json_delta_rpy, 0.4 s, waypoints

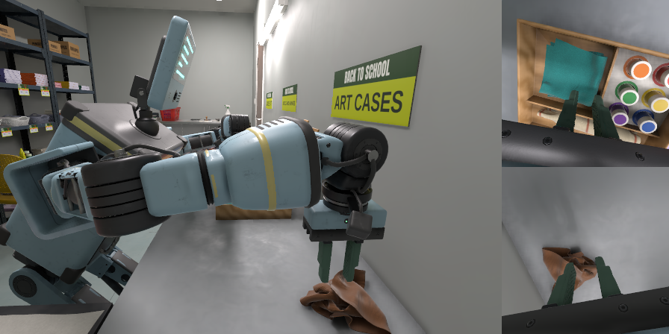R 628 -411 132, 0 5 -100, -99 -12 -1, 31. L 421 203 118, 2 -13 -99, -10 99 -13, 22. Base. Camera 495 -791 398, -3 97 -23, 100 3 2

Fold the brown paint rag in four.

{"right": {"position": {"x": 18.8, "y": 54.7, "z": -43.1}, "rotation": {"roll": 0.2, "pitch": -0.2, "yaw": 16.3}, "grip": 0.29}, "left": {"position": {"x": 0.1, "y": 0.2, "z": -0.3}, "rotation": {"roll": -0.1, "pitch": 0.0, "yaw": 0.0}}, "base": {"forward": -0.1, "left": -0.1, "turn_left": 0.0}}
